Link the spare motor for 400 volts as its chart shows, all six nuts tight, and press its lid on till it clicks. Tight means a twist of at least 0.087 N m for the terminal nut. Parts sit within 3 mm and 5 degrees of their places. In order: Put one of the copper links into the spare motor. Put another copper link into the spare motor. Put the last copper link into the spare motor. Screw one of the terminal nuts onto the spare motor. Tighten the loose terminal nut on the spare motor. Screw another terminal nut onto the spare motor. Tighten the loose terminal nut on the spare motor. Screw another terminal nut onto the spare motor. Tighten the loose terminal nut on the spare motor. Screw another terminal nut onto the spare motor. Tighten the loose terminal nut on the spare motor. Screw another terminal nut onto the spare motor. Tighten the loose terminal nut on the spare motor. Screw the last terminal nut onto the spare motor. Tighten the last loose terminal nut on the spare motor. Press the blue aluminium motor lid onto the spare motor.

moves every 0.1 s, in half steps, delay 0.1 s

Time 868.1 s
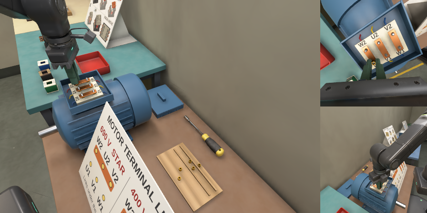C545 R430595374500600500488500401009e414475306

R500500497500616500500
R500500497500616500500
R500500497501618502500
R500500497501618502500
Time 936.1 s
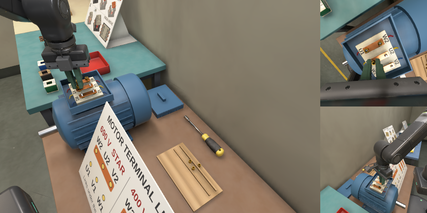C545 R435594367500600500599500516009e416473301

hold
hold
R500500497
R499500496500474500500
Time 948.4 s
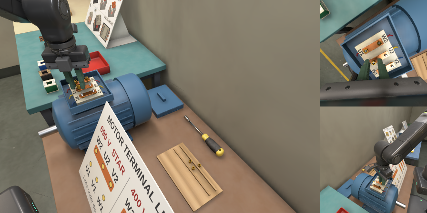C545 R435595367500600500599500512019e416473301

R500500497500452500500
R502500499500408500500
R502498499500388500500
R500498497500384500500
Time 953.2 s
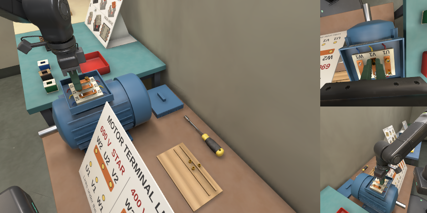C545 R434595366500600499474500597009e416473302

R502500499502618499500
R502500499502618499500
R502500499500618500500
R500500497500616500500
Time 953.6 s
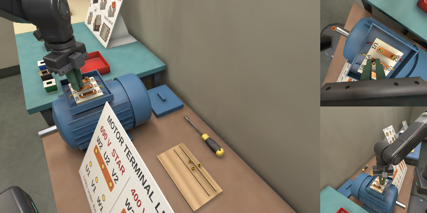C545 R435595367500600500558500581009e416473302

R500500497500616500500
R500500497500610500500
R500500497500570500500
hold
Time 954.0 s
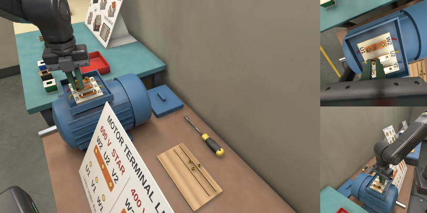C545 R435595367500600500599500514009e416473302

R500500497500504500500
hold
hold
R500500497500500500510
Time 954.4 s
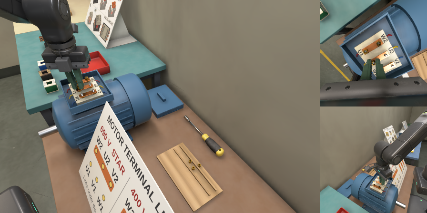C545 R435595367500600500600500509009e416473302

R500500497500500500507
hold
hold
R502498499500492500500
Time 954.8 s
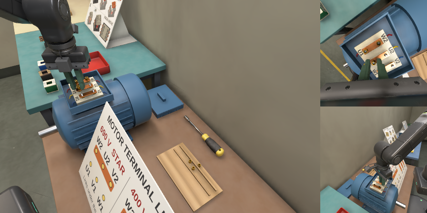C545 R435595367500600500600500509016e416473302

R502498499500450500500
R500498497501408502500
R500498497501388502500
R500498497500384500500
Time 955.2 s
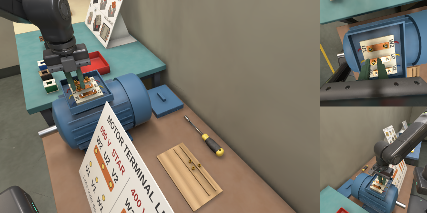C545 R435595366500600500579500561016e416473301

R500498497502382499500
R499500498502382499500
R500498497500382500500
R502498499500384500500
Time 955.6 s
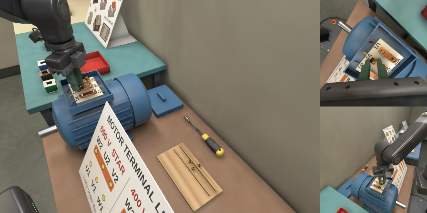C545 R435595366500600500503500600016e416473301

R502498499500384500500
R500500497500382500500
R500500497500382500500
R500500497500384500500
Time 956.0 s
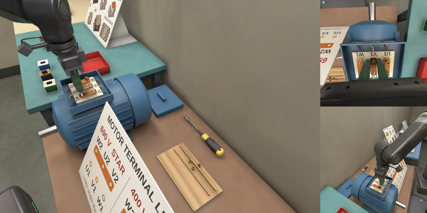C545 R435595366500600500425500567016e416473301

R500498497500384500500
R499498498500382500500
R500498500502382499500
R502500499502384499500
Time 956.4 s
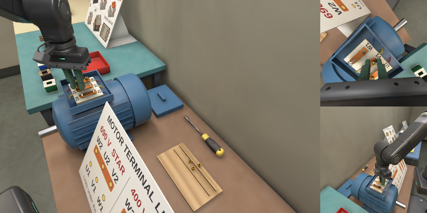C545 R435595367500600500400500497016e416473302

R500498497500384500500
R500498497500384500500
R500498497502382499500
R500500497502382499500
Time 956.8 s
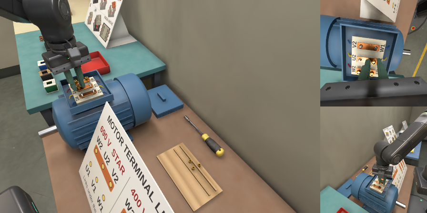C545 R435595367500600500447500415016e416473301

R500500497500384500500
R502500499500384500500
R502498499500382500500
R500498497502390499484
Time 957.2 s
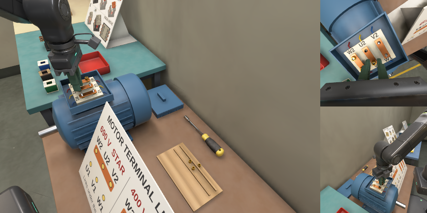C545 R435595367500600500531500405016e416473302

R500498497502432499500
R500498497500476500500
hold
R500500497500500500500
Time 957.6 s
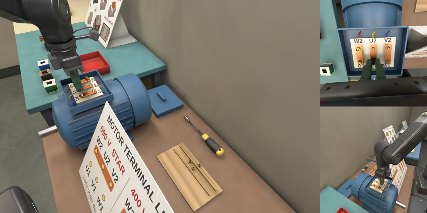C545 R435595367500600500558500419009e416473301

hold
R500500497500508500500
R500500497500548500500
R500500497500592500500
R500500497500614500500
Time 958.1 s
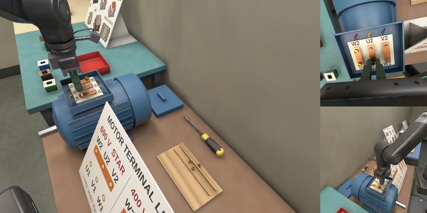C545 R435595367500600500527500404009e416473301

R500500497500618500500
R500500497500618500500
R500500497500616500500
R499500498500616500500
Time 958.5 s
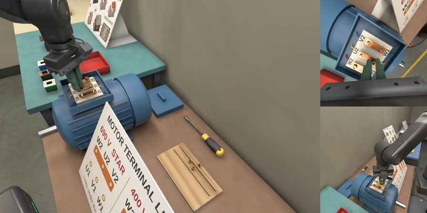C545 R435595366501600500443500418009e416473301

R499500498501618502500
R499500498501618502500
R502500499501618502500
R502500499501618502500
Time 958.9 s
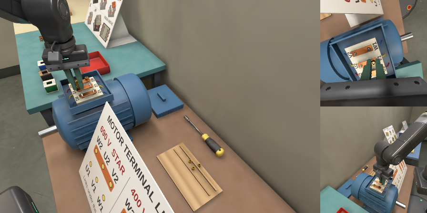C545 R435595366500600500400500491009e416473301

R502500499500618500500
R502500499500618500500
R502500499501616502500
R502500499501616502500
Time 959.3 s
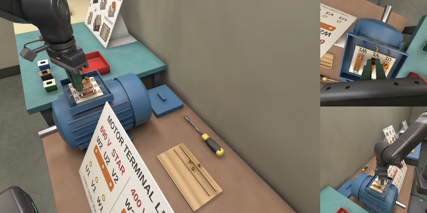C545 R435595366500600500422501563009e416473302

R502500499500618500500
R502500499500618500500
R502500499500618500500
R502500499501618502500
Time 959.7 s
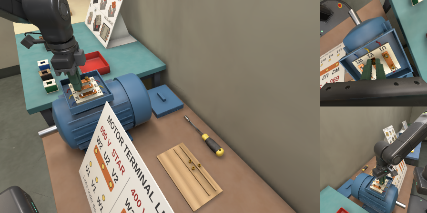C545 R435595367500600500509500600009e416473302

R502500499500616500500
R502500499500616500500
R500500497500618500500
R500500497500618500500
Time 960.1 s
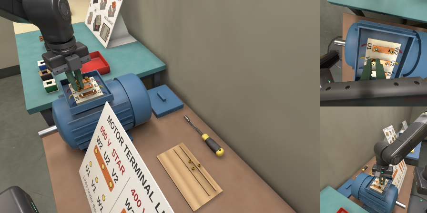C545 R435595367500600500582500557009e416473302

R502500499500608500510
R503500498500568500507
hold
R502500499500504500500
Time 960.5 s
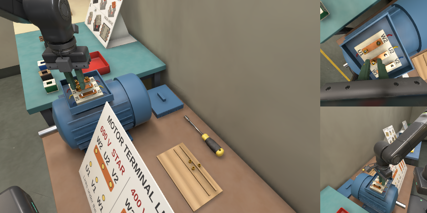C545 R435595367500600500600500508019e416473302

R499498498500492500500
R498498497502452499500
R499498498502408499500
R500498497500388500500
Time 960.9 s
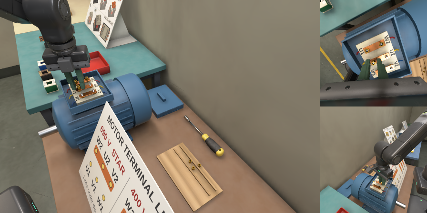C545 R435595367500600500591500542016e416473301

R500500497500384500500
R500500497500382500500
R500498497500382500500
R500498497500384500500
